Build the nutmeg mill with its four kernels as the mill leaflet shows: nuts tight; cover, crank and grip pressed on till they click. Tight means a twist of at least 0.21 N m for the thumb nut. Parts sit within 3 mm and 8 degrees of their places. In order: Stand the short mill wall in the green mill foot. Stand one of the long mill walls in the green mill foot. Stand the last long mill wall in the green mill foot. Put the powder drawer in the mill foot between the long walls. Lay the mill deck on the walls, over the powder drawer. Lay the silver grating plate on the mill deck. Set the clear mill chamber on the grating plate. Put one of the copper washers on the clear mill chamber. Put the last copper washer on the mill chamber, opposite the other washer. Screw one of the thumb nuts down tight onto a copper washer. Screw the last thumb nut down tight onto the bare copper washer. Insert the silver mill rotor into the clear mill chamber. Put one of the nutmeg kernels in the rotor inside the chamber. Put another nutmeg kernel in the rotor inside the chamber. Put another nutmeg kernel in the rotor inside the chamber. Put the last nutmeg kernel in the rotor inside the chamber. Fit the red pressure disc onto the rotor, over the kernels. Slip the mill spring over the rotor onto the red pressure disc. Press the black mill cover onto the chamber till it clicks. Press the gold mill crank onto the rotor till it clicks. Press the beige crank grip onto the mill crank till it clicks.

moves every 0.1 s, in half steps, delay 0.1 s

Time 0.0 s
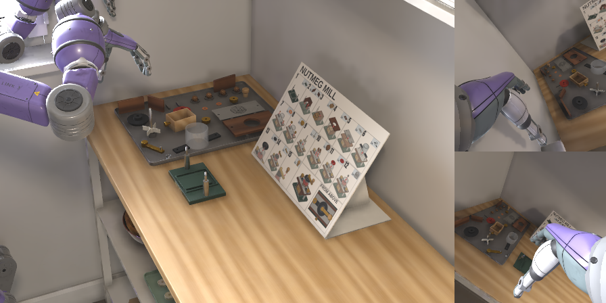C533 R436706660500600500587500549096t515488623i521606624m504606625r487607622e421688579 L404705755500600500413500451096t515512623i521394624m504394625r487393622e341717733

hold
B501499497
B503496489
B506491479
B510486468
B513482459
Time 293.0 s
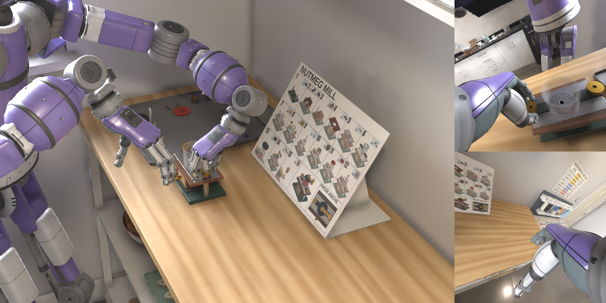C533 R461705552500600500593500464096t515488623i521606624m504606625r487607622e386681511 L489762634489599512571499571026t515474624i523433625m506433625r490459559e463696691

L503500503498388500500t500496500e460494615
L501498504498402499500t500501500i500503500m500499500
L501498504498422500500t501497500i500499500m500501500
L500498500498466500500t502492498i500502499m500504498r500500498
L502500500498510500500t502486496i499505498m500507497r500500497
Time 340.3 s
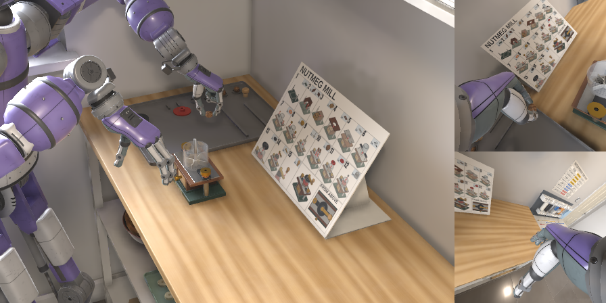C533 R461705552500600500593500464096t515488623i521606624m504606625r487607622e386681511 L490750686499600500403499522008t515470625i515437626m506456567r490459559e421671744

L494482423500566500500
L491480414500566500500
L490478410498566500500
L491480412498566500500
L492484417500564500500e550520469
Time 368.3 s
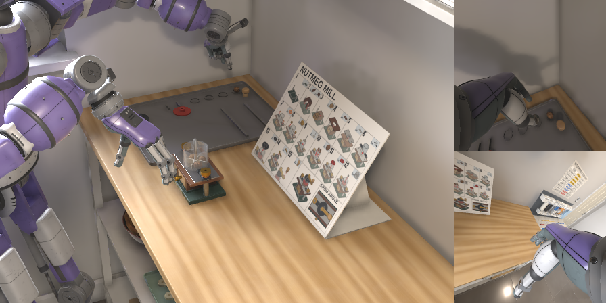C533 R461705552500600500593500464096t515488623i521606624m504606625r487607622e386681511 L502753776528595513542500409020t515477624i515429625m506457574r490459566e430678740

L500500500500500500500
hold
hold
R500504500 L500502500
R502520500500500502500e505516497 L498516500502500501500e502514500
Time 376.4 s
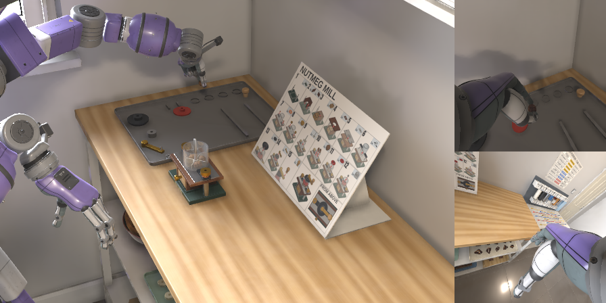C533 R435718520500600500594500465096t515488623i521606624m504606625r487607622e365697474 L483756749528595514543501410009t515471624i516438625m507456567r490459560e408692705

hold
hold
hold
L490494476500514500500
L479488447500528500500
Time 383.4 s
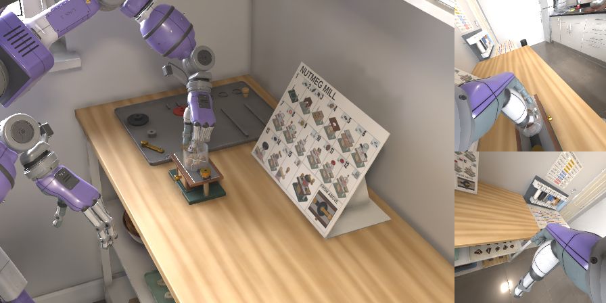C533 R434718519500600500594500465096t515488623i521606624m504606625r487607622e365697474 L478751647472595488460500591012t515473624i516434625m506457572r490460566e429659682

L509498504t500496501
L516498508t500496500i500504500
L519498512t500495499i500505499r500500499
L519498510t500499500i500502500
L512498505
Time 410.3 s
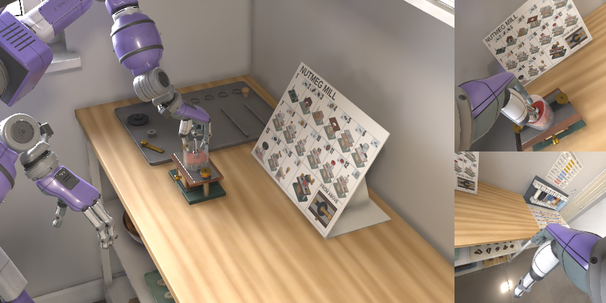C533 R434718519500600500594500465096t515488623i521606624m504606625r487607622e365696474 L482753649500600500408500460010t515471624i515435626m507457568r489459563e426651680

Li500501499m500500502r500500502
Lm499500502
Lm499500502r500500501
L499496502t500503500i500497500m500500502
L493478512t500508500i500491500m500500502e481482507
L484464529500498500500t500510500i500490500m500500502e464472519
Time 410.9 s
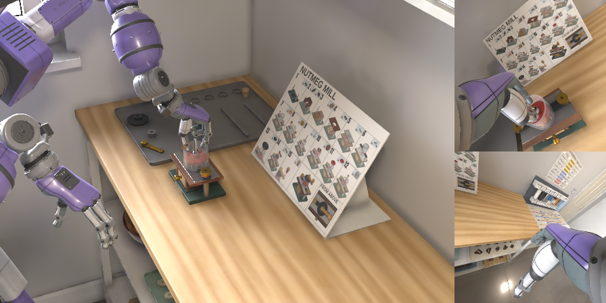C533 R435718519500600500594500465096t515488623i521606624m504606625r487607622e365697474 L482751651500600500408500460015t515474624i516432625m506457573r490460566e425649680

L465480560t500507500e445484546
L448506589500498500500e435500561
L441524603500496500500e432504560
L439524605500496500500e435496545
L439524603500496502500e440490533
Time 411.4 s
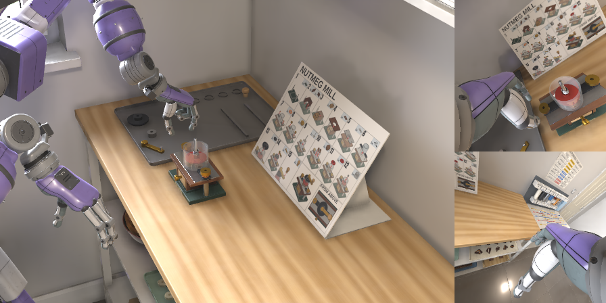C533 R434718520500600500594500465096t515488623i521606624m504606625r487607622e365697474 L470751670501600500409500458025t515481624i515425625m506457574r490460566e411648692

L439524605500494502500e443492526
L438524608e444496524
L438524608502496500500e444500524
L438522608502496500500
L437524606500496502500
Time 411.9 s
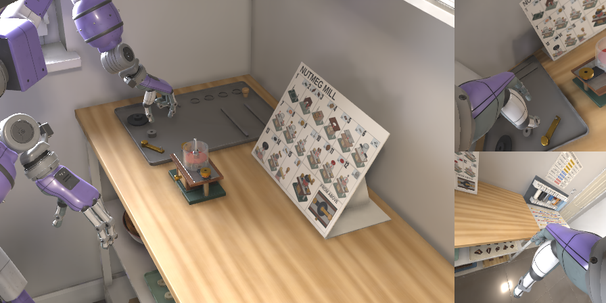C533 R434718519500600500594500465096t515488623i521606624m504606625r487607622e365697474 L452758702501600500411501454025t515481624i515425625m506457574r490460566e391647701

L438524608500496502500
L439524603
L440522601502496500500
L448520589
L458516572500496502500
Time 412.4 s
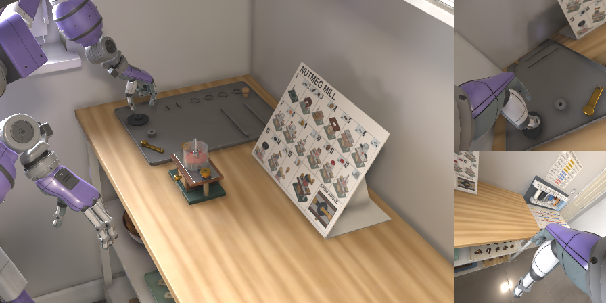C533 R434718519500600500594500465096t515488623i521606624m504606625r487607622e365697474 L436764729501600500412501452025t515481624i515425625m506457574r490460566e375654708

L469512551
L486504526
L496500507
hold
hold
hold
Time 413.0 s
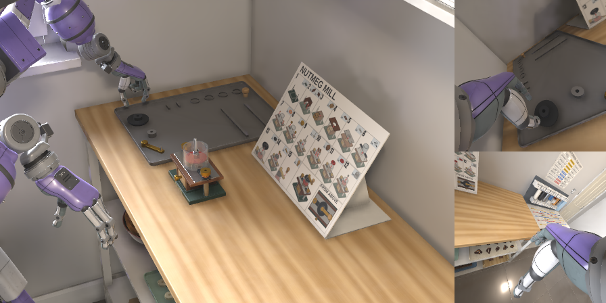C533 R434718519500600500594500465096t515488623i521606624m504606625r487607622e365697474 L432766736500600500413500451025t515481624i515425625m506457574r490460566e371657709

hold
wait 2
L506520492
L509540485
L509542487
L504532493t500496500i499502500
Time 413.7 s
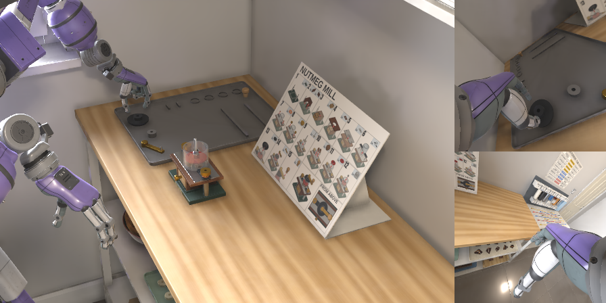C533 R435718519500600500594500465096t515488623i521606624m504606625r487607622e365697474 L434772733500600500413500451025t515481624i515425625m506457574r490460566e373662711

L501526496t500490500i499507500
L500524498t500488500i500511500
L500516500t500498500i500501500
Lt501494499i501506499m500500499r500500499
L500502500t501490497i501509498m500500497r500500497
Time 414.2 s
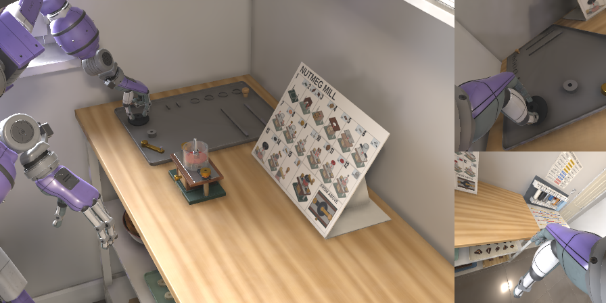C533 R434718519500600500594500465096t515488623i521606624m504606625r487607622e365697474 L434777733500600500413500451013t515473624i515432625m506457574r490460566e374666712

Lt501489497i501511498
Lt501489497m500500497r500500497
Li502510497m500500497r500500497
Lm500500497
Li501510497m500500497r500500497
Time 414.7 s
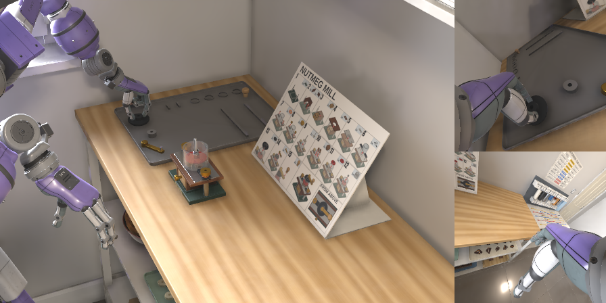C533 R434718519500600500594500465096t515488623i521606624m504606625r487607622e365697474 L434777733500600500413500451011t515471624i516434625m506457569r490460561e374666712

hold
Lm500500497r500499497
hold
hold
L500488500m500499498r500499499
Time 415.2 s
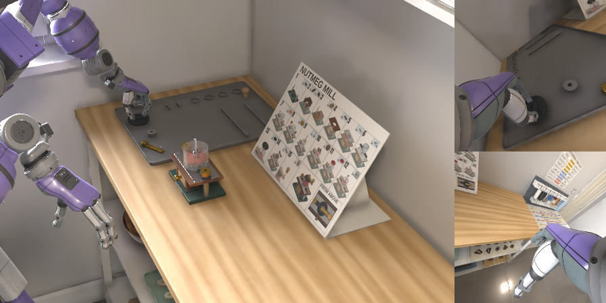C533 R434718519500600500594500465096t515488623i521606624m504606625r487607622e365697474 L434777733500600500413500451010t515471624i515434625m506457565r490459557e374666712

L498474500
L498464500
L500460500m500499499r500499499
L502474500
hold
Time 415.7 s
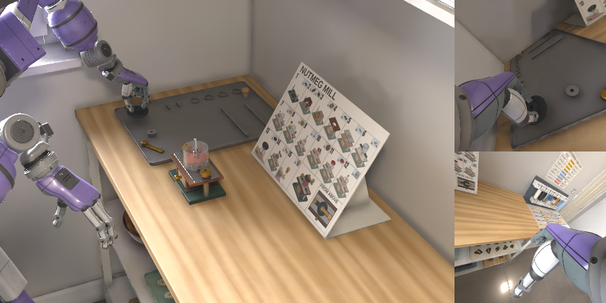C533 R434718519500600500594500465096t515488623i521606624m504606625r487607622e365697474 L434769733500600500413500451011t515471624i515434625m506455563r490457556e373660710

hold
hold
L513490476500502498500
L529478450e532470486
L542468426e550456477
L552462409500502502500
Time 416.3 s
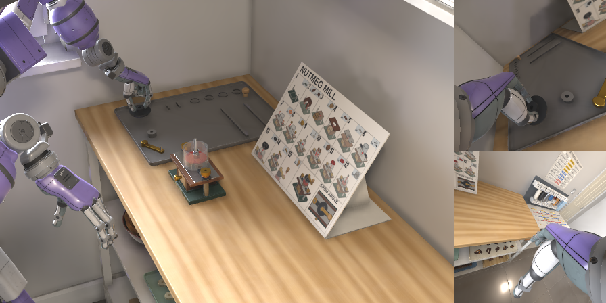C533 R434718519500600500594500465096t515488623i521606624m504606625r487607622e365697474 L438766726501600500412500452011t515471624i515434625m506455563r490457556e379653707

L556458402500504500500
L557458397
L558456399500502500500t499490498
L558456399498504500500
L557456397
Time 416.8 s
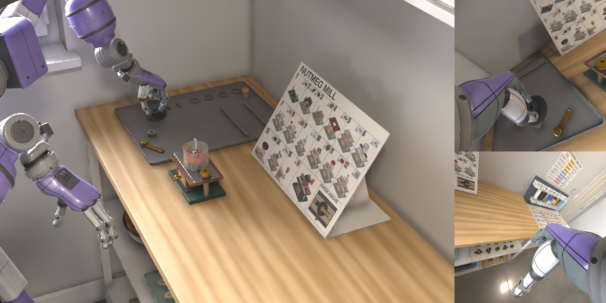C533 R434718519500600500594500465096t515488623i521606624m504606625r487607622e365697474 L453754699500600500411500454012t515471624i515434625m506455563r490457556e394642698

L558458399498504500500e554468452
L558456399500504500500e555468445
L559456397500506498500e546478452
L558458399e533498475
L558456401498504499500e531514490
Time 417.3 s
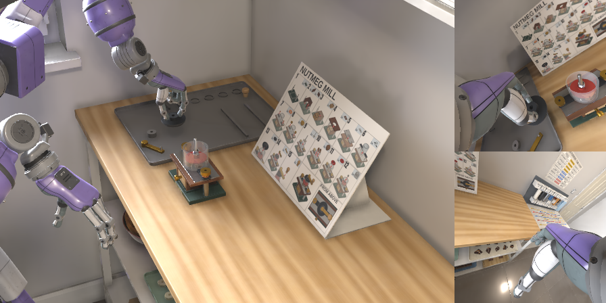C533 R435718519500600500594500465096t515488623i521606624m504606625r487607622e365697474 L467744674500600500410500456012t514471624i515434625m506455563r490457556e405636687

L557458404e536516489
L552468411498504500500e542522488
L536498436e541528490
L518524465498502499500e535526491
L507522486
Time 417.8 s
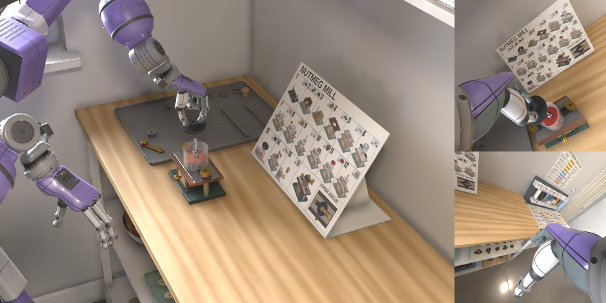C533 R435718519500600500594500465096t515488623i521606624m504606625r487607622e365697474 L481737650499600499409499459012t514471624i515434625m506455563r490457556e418642682

L503508497
Lt501489497
hold
hold
hold
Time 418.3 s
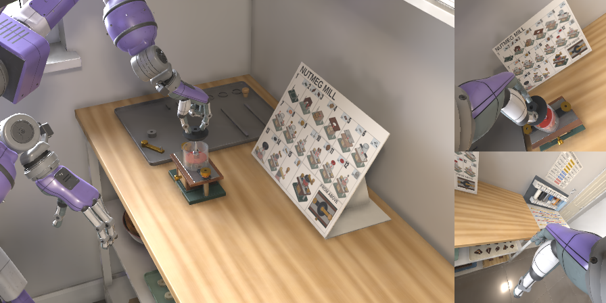C533 R434718519500600500594500465096t515488623i521606624m504606625r487607622e365696474 L482739649500600499409500459011t514471624i515434625m506455563r490457556e418643682

hold
L497502497498500500500
L495504495
L498506499499500502500
L500506502
L503506503500500500500
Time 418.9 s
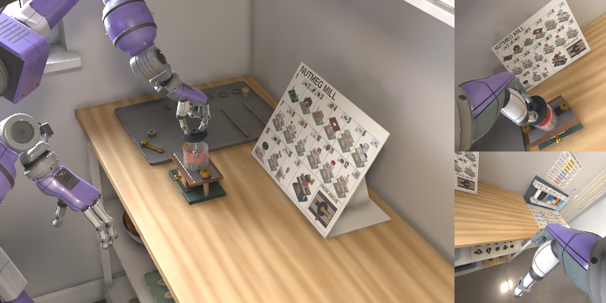C533 R434718519500600500594500465096t515488623i521606624m504606625r487607622e365696474 L481740649499600497409498459011t514471624i515434625m506455563r490457556e419644682

L503506503
L501506504
L500506502
L500506500
L500506498
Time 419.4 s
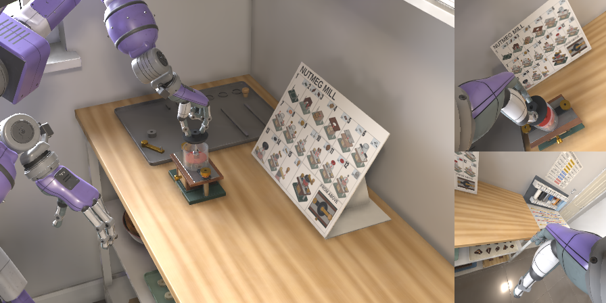C533 R434718519500600500594500465096t515488623i521606624m504606625r487607622e365696474 L482742649500600497409499459011t515471624i515434625m506455563r490457556e419645683

hold
hold
hold
L500508498
L499516496
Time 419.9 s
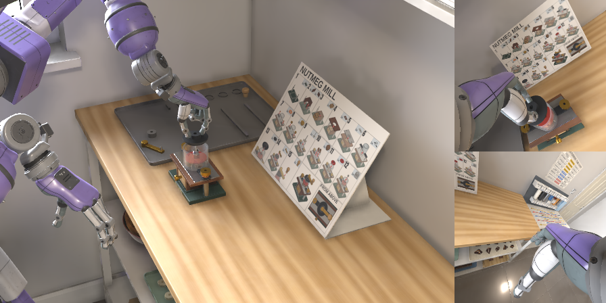C533 R434718519500600500594500465096t515488623i521606624m504606625r487607622e365696474 L482743649500600497409499459011t515471624i515434625m506455563r490457556e420646683

L497520497
L498518499
L500514500
L500510502
L502506501
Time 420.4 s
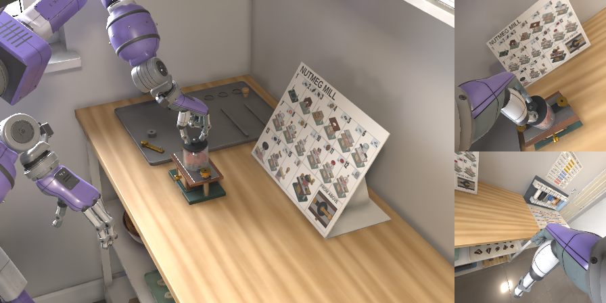C533 R434718519500600500594500465096t515488623i521606624m504606625r487607622e365696474 L481747649499600498409499459011t514471624i515434625m506455563r490457556e422649683

L502504501
L501506504
L501506504
L500506500
L500504498
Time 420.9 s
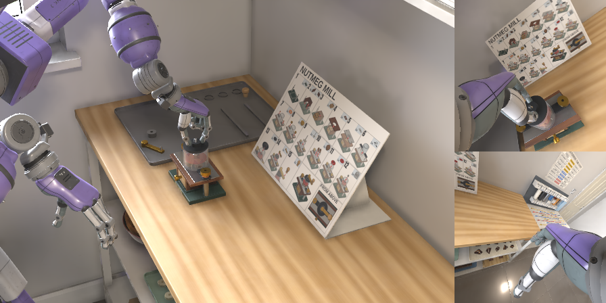C533 R434718519500600500594500465096t515488623i521606624m504606625r487607622e365696474 L482749649499600497409498459011t515471624i515434625m506455563r490457556e423650683

hold
hold
L500500500
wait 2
L500506500
L500514500
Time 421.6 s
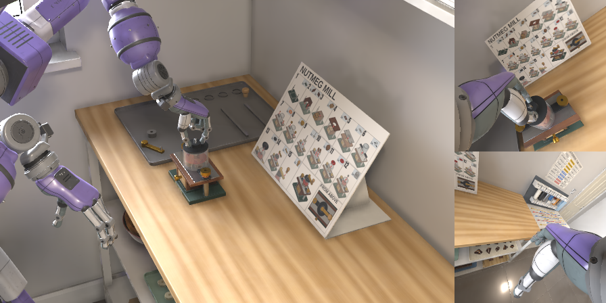C533 R434718519500600500594500465096t515488623i521606624m504606625r487607622e365696474 L482749649500600497409499459011t515471624i515434625m506455563r490457556e423650683

L500520500
L500524500
L500526500
hold
hold
L500516500
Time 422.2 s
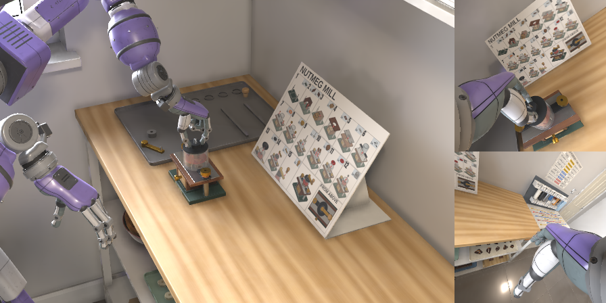C533 R434718519500600500594500465096t515488623i521606624m504606625r487607622e365697474 L482750649500600497409499459012t514471624i515434624m506455563r490457556e424651683

L500508500
L500502500e499494496
L500496500
L500494500
hold
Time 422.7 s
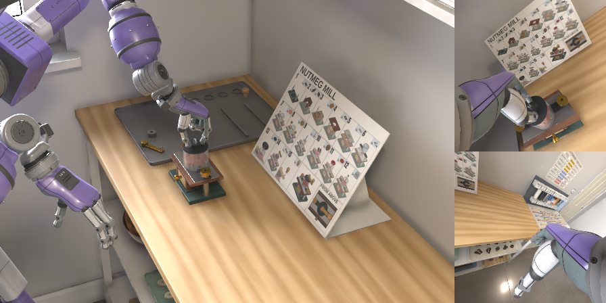C533 R434718519500600500594500465096t515488623i521606624m504606625r487607622e365697474 L482749649499600497409498459012t514471624i515434625m506455563r490457556e423650683

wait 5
L500498500
L500500500t501492498i502507498
Lt500497499i500502499
Lt500501500i500499500
Lt500501500i500499500
L500500500t500502500i500498500
Lt500502500i500497500
Lt500506500i499495500m500501502r500501502
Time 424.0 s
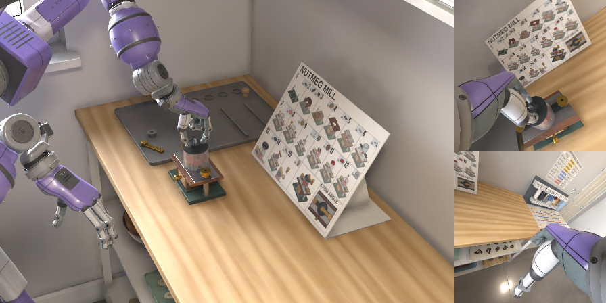C533 R434718519500600500594500465096t515488623i521606624m504606625r487607622e365697474 L482749649500600497409499459016t514474624i515431625m506455563r490457556e423650683

Li500497501m500501506r500501505
Lt501504500i500498501r500501505
Lm500500506r500501506
Li500499500m500500506r500501505
Lr500501504
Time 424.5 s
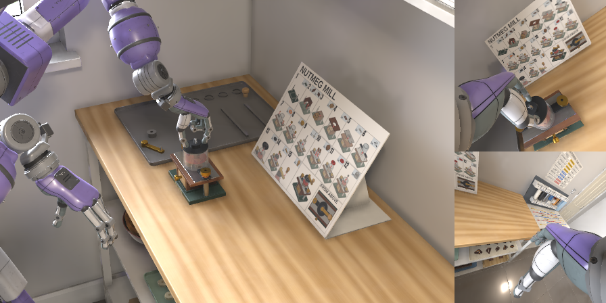C533 R434718519500600500594500465096t515488623i521606624m504606625r487607622e365697474 L482749649500600497409499459022t515479624i515427626m506456570r490459563e423650683

hold
Lm500500501
Lm500500501
L500498500
L500482500
L500466500
L500474498
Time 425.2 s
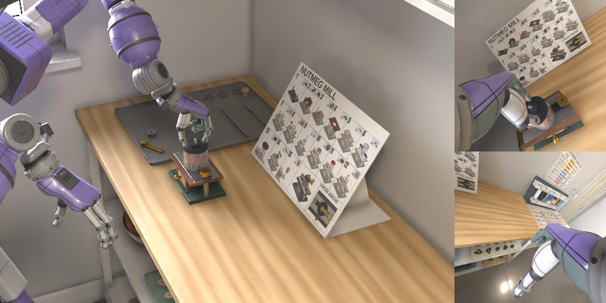C533 R435718519500600500594500465096t515488623i521606624m504606625r487607622e365697474 L482748649500600497409499459023t515479624i515426625m507456574r490460566e422649683

L498492500
hold
hold
hold
Lt500504501i501495501m499500504
Lt500514502i502487502m499496522
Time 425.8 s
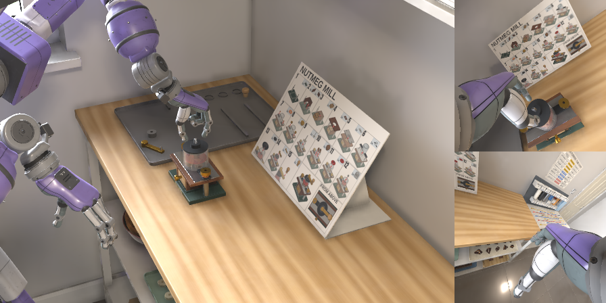C533 R434718519500600500594500465096t515488623i521606624m504606625r487607622e365697474 L482744649500600497409499459023t515479624i515426626m506456574r490460566e421647683

Lt500524500i505477500m498474543
Lt500526498i507478499m499449544
Lt500519497i506482497m499448525
Li504491498m502463507
Lm502483500
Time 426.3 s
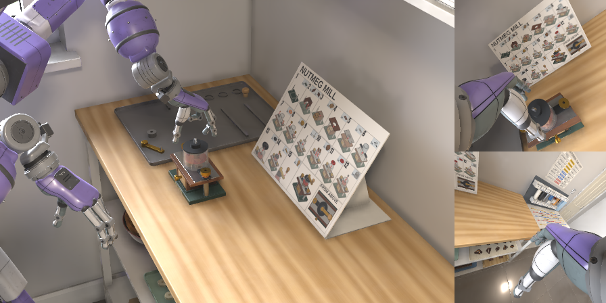C533 R434718519500600500594500465096t515488623i521606624m504606625r487607622e365697474 L482744649500600497409499459095t515510624i523396625m504405626r490460566e421647683

hold
Lt500498501i500503501m501503500
L490504511500492500500t500493501i500508501m500510500
L481512523500486500500t500489501i500511501m500511500
L471516534500480500500t500487501i500511500m500511500e491508515
